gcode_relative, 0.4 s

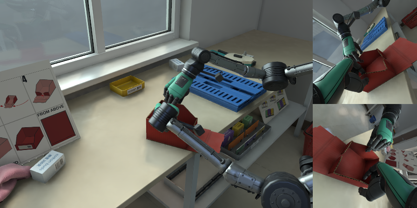R 644 -45 874, 28 -18 -94, 28 96 -9, 15, tips 15 25 124, 16 66 125, 7 44 69, -10 41 62, -21 40 56. L 625 92 873, 27 -28 -92, -4 95 -30, 0, tips 15 -43 122, 17 -54 124, 7 -45 63, -10 -43 56, -22 -41 51. Base. Camera 385 792 1410, 32 -80 -51, -93 -37 0

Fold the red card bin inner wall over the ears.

T1 G91 G1 X-1.5 Y-1.2 Z23.4 A0.0 B0.0 C0.0 S16.8
T1 M100 (thumb) -0.2 -1.1 -0.1
T1 M100 (index) -0.1 2.1 0.8
T1 M100 (middle) 0.0 -0.1 1.2
T1 M100 (ring) 0.1 0.0 1.4
T1 M100 (little) -0.5 0.1 1.1
